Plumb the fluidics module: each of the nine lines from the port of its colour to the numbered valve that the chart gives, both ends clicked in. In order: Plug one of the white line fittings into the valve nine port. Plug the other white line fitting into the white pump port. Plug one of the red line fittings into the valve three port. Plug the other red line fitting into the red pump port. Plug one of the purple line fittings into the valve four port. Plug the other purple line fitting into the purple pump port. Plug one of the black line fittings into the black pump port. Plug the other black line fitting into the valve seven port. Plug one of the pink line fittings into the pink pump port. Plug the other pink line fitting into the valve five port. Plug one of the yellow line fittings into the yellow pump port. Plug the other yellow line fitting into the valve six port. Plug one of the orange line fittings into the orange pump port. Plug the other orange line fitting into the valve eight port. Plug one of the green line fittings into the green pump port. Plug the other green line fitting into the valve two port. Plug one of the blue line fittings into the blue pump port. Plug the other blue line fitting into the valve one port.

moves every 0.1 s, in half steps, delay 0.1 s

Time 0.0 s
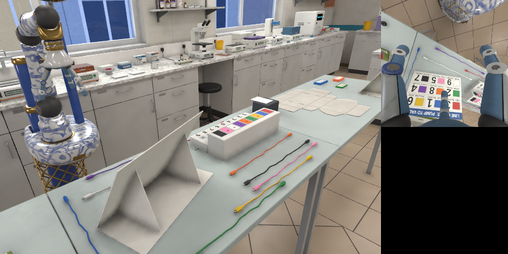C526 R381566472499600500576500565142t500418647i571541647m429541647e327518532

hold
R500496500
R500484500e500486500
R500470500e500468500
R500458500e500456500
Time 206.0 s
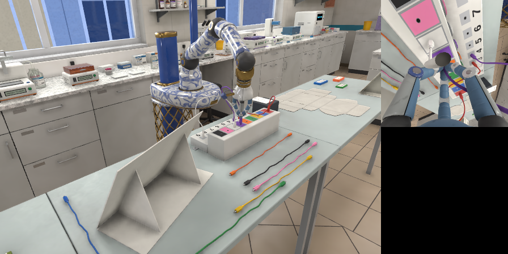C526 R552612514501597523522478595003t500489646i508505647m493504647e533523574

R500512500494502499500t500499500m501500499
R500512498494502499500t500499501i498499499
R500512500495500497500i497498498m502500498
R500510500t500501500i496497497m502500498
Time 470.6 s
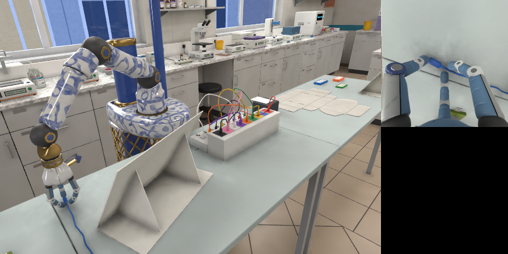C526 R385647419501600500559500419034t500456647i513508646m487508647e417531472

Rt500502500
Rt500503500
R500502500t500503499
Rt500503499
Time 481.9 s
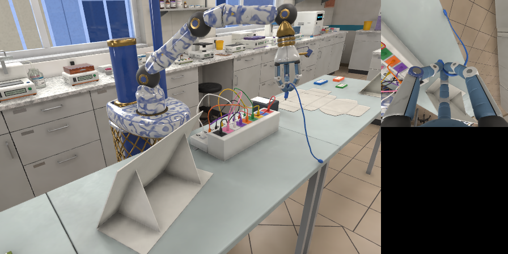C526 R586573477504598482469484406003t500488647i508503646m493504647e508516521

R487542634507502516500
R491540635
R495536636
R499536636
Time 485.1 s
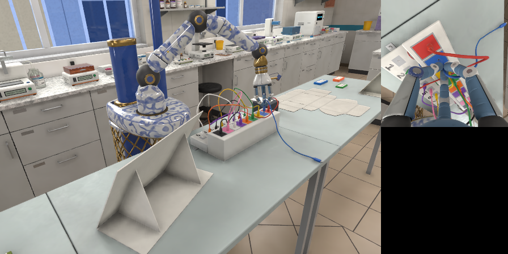C526 R586612542510596475469480407003t500488647i508503646m493503647e507514557

R496508497500500502500
R500508498502500509500
R502510498505502513500
R504510499507502518500
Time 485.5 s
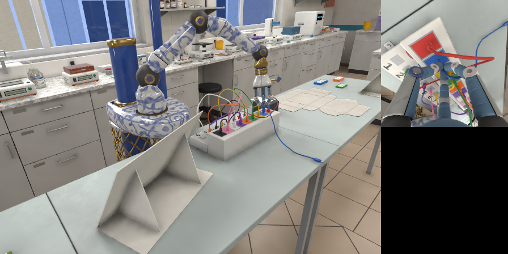C526 R586614541506597476469479407003t500488647i508503645m493504647e509515556

R504512499507502518500t500500499i497502501m500501499
R504510499i494501500m499502499
R502506498501500504500i493502500m498502499
Rt500499501m501500498
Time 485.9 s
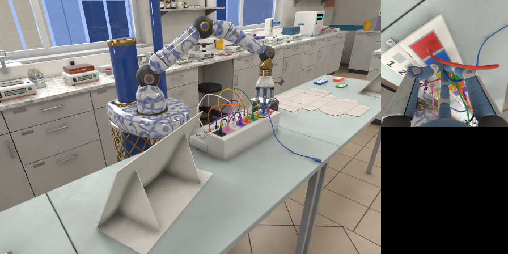C526 R586615541497598480470480407004t500489646i506505647m491506647e513520554

Rt500499502i497499499m503497498
Ri500497499m505496498
Rt500502499i497494497m504497498
R500502502t500506497i492493495m508495496
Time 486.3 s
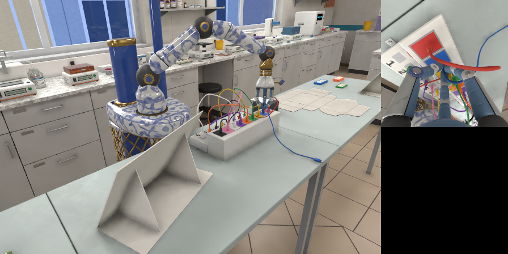C526 R586615541497598480470480407004t500488647i505505647m490506647e514521554

R502502502
R502502502t500506497i491493495m509495495
Rt500507496i491493494m510495494
Rt500508496i490492493m511494494
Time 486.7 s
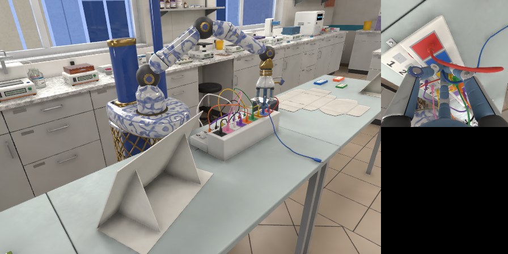C526 R587615542497598480470480407002t500489646i504504647m491505647e514521554

Rt500509496i489492492m512494493
Ri488491492m513493493
Rt500510495i487491491m514493492
Rt500511494i486490490m515492491
R500502498t500512494i485490489m516491490
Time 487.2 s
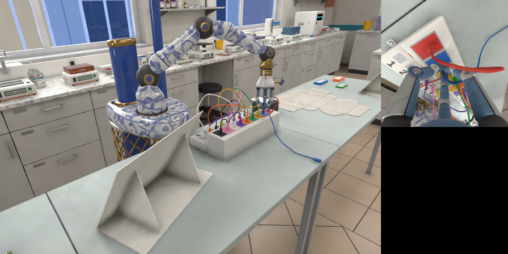C526 R587615542497598480470480407001t500489646i503503646m491505646e514521554

R502504498i484489488m516491489
R502512498t500513493i483489487m517490488
R502518498t500514493i482488487m518490488
R500524498t500515492i482488486m520489487
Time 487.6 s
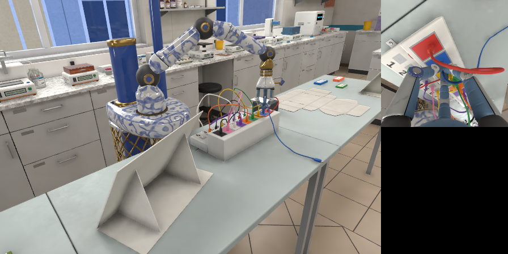C526 R587616542497598480470480407000t500490646i502503646m491505646e514522554

R501526496t500515492i483487486m520487486
R498522498t500515492i482487485m520486485
Rt500515491i481486484m521485484
Rt500516491i480486483m522484483
Rt500514492i482488485m519486485
R498516500t500510495i487491490m514489490
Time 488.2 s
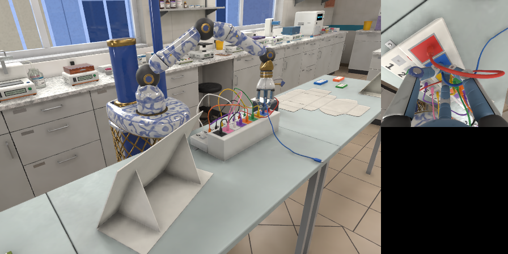C526 R587617541497598480470480407000t500491645i502502645m493507646e515522554

R498506500t500507497i490493493m510490493
R496494499m511489493
R496492499t500503499i495496497m505493496
Rm504494497
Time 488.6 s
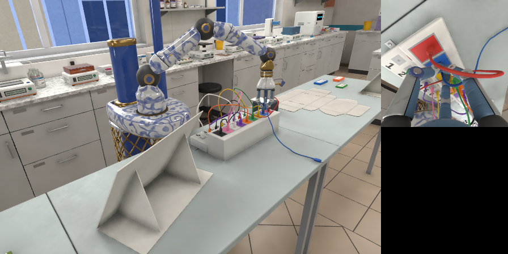C526 R587617541497598480470480407000t500491645i502500645m495507645e515522554

hold
hold
R498496502t500499500i502502501m502495500
hold
R500496502i501502501
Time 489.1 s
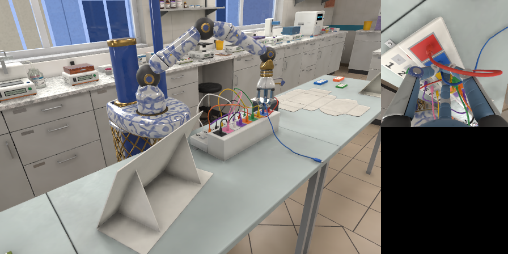C526 R587616541497598480470480407000t500489646i503501646m494507646e514522554

Rm504494499
Rm505494499
Rm506493499
Rt500504499i493498497m506493496
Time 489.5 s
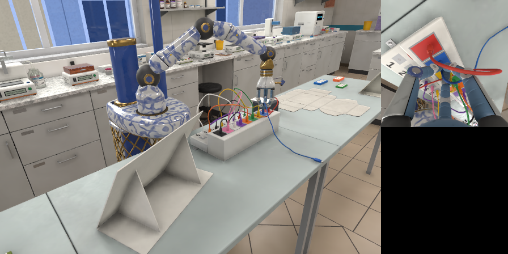C526 R587616541497598480470480407002t500488646i506501647m494507649e514522554

R500498500t500508496i487495493m512490491
Rt500509496m512490490
R500496500
Rt500510495i486495491m515489489
Rt500511495i484493490m517488488
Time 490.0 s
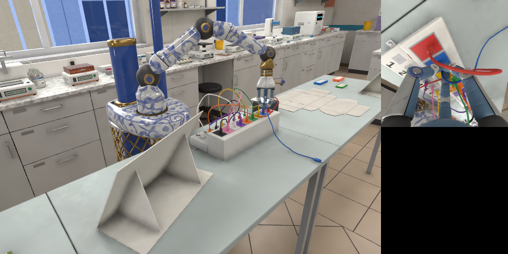C526 R587616541497598480470480407000t500489646i505500647m495506648e514522554

Rt500513493i482492488m519487486
hold
Rt500503497i492498494m508493492
Rt500485500i513511500m487505498
Rt500473501i527519501m473513499
Rt500474501i528519501m472514500
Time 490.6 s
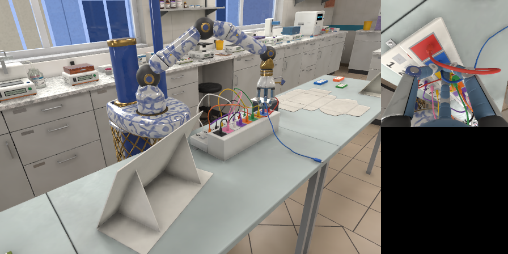C526 R587615541497598480470480407010t500482646i509504645m491507646e514522554

hold
Ri509505500
hold
hold
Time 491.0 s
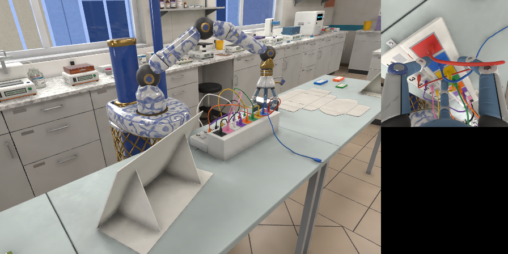C526 R587615541497598480470480407062t500461646i533519647m467520646e514521554

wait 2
R501500504
R502498511
R505490517
R507480524
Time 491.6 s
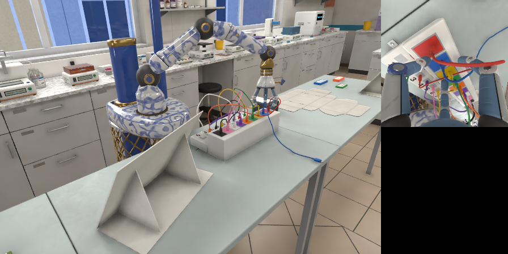C526 R588615543497598480470480407062t500461646i534519647m466520646e514522554

R507462526
R508442522500502498500
R506416511499504494500
R504400499498508489500
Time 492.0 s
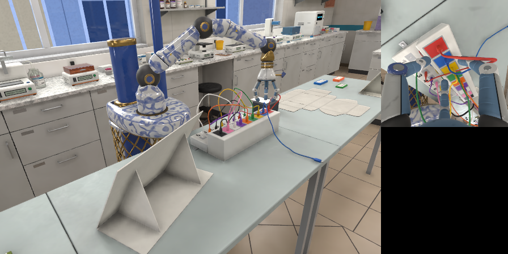C526 R589605548498598480469480407062t500461646i534519647m466520646e513521556

R508392481497510485500
R514396460497512483500
R521420435498512481500
R529452416498514479500
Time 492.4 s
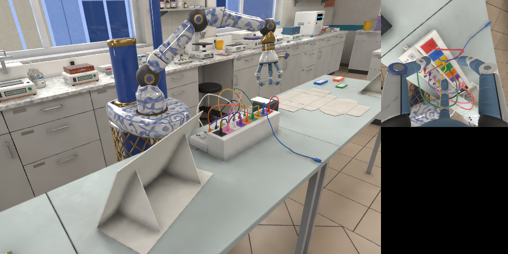C526 R592584542507597478460483410062t500461646i534519647m466520646e507513554

R535494401498514479500
R538528395499514477500
R536556395499514477500
R535572397499514477500
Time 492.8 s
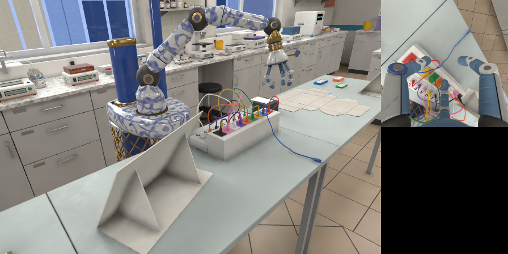C526 R600584521520595476449489415062t500461646i534519647m466520646e507511547

R534582403499512477500
R532588404501512476500
R532592404501512476500
R531594406501512476500
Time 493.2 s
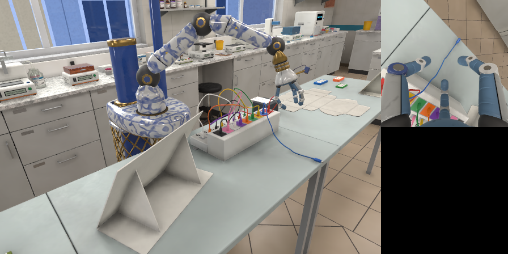C526 R607601500532591473440498420062t500461646i534519647m466520646e512516540

R531594408501512476500
R529596410502512478500
R528598414502510480500
R526600422501506484500
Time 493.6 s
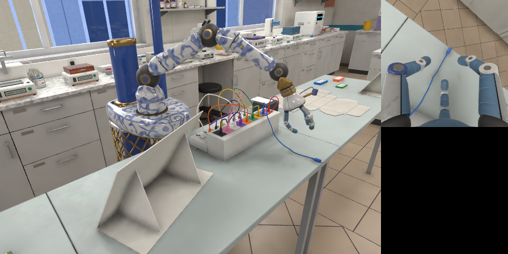C526 R613620481543586471433508426062t500461646i534519647m466520646e519527530

R521592437500504490500
R515580454501502494500
R509560475
R502538488
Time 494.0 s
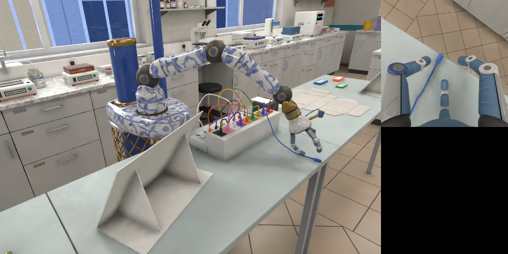C526 R617638469547583470432513428062t500461646i534519647m466520646e524543520

R501518496
hold
hold
hold
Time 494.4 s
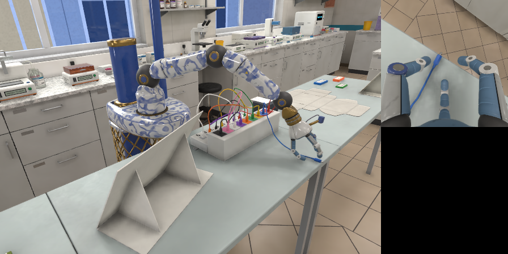C526 R618641468548583470432513428062t500461646i534519647m466520646e525547518

Rt500505500i491495500m509494500
Ri493496502m507496502
Ri493496502m507496502
Ri493496502m507496502
Ri493496502m507496502
